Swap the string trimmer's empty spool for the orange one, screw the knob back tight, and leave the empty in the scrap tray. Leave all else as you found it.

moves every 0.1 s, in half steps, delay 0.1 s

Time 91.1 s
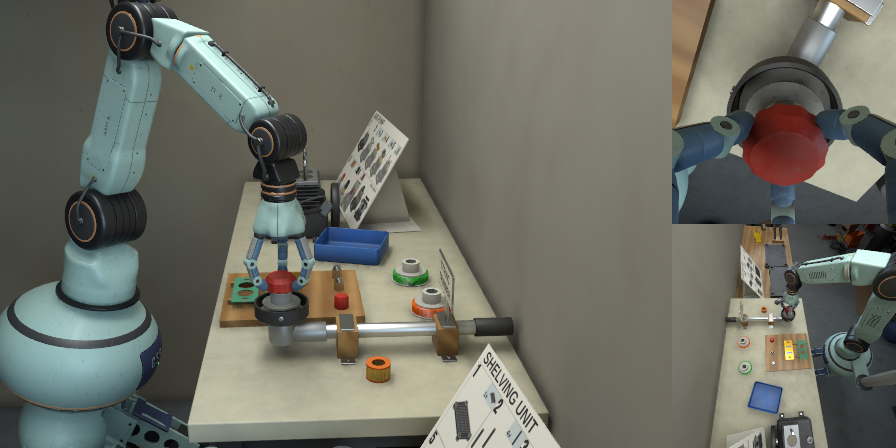C519 R475635566500600500511500401046t500470646i527516646m472515646e412533612

R502498496500392500500i463477475m541480473
R502498496502390500500
R502498496502390500500
R504498498500390498500
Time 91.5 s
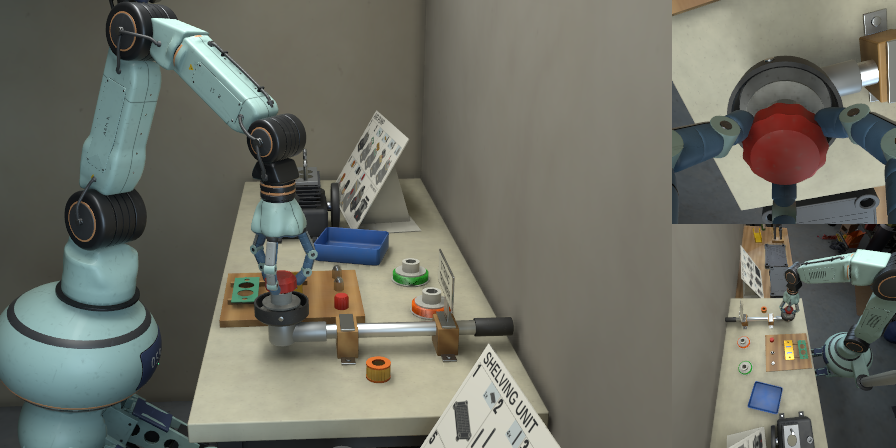C519 R474635565500600500580501441046t500470646i528514646m473516646e413533612

R504498498500390498500i461479475m539479475
R504498498500390500500
R504498498500390500500
R504498500500392498500
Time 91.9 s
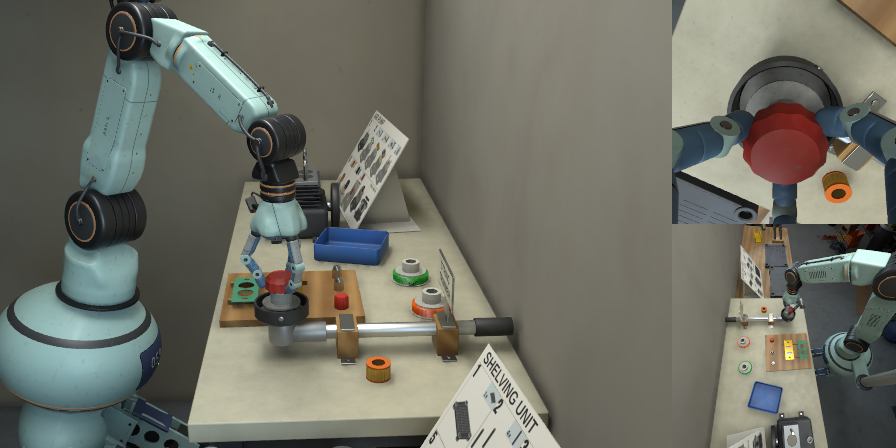C519 R474635565500600500598500520046t500470646i528514646m474516646e413533612

R504498500500390498500
R504498500500390500500
R504498500500388500500
R502496500500392498500
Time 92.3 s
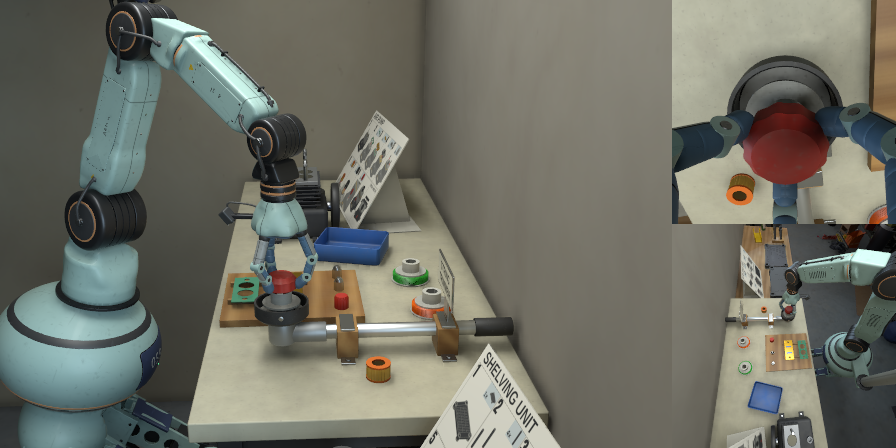C519 R475635565500600500559500581046t500470646i528515646m474516646e413533612

R502496502500392498500
R502496502500390500500m538477474
R502494500500390500500
R502494500500396500500
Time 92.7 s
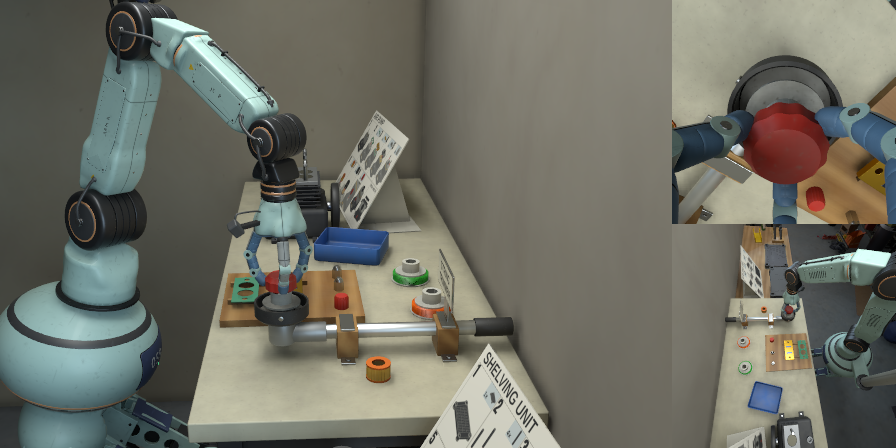C519 R475635565500600500470500595046t500470646i528515646m473516646e412533612

R500494500500436500500
hold
hold
hold
